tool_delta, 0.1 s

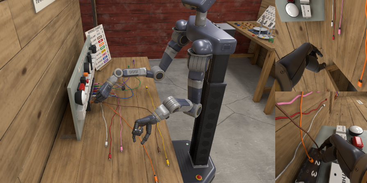R -280 832 1241, -77 64 -5, 7 0 -100, 3, tips 15 33 124, 16 58 125, 7 45 63, -10 43 57, -22 42 51. L 5 763 789, -28 64 -71, 93 0 -37, 13, tips 15 -27 124, 15 -67 125, 7 -44 74, -10 -40 66, -21 -39 60. Base. Camera 1733, 0 52 85, 100 0 0

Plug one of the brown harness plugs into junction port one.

R502500502500501500497t501506498i501494498m499500500r500500500l500500500 L500500500500500500501t501501501i500500500m500500499r500500499l500500500 B500500500
